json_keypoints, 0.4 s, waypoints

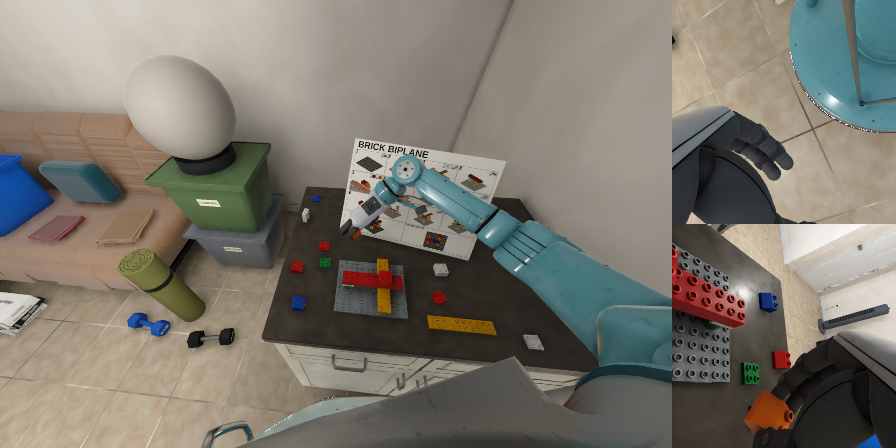R 511 -178 1015, 35 14 -93, -39 92 0, 25, tips 16 27 124, 21 67 125, 4 67 125. L -75 280 557, -69 6 -72, -73 -3 69, 52, tips 15 -13 124, 21 -80 125, 4 -80 125. Base. Head -14 47. Camera 108 -20 1499, 66 -17 -73, -25 -97 0
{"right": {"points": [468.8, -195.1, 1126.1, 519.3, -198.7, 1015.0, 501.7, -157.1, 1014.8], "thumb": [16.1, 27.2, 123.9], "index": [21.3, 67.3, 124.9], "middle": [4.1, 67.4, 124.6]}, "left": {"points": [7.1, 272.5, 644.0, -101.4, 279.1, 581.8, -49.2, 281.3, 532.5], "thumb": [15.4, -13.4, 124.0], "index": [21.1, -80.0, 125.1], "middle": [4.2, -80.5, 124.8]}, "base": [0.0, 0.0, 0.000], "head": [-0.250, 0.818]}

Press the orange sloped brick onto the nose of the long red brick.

{"right": {"points": [412.2, -238.7, 1125.7, 456.2, -221.1, 1014.4, 436.4, -198.0, 1014.3], "thumb": [20.4, 62.4, 108.9], "index": [20.2, 43.2, 116.0], "middle": [4.9, 54.1, 119.5]}, "left": {"points": [7.2, 272.4, 644.0, -101.3, 279.0, 581.8, -49.1, 281.2, 532.5], "thumb": [14.8, -13.2, 123.7], "index": [21.1, -80.2, 125.1], "middle": [4.3, -80.6, 124.8]}, "base": [0.1, 0.0, 0.000]}
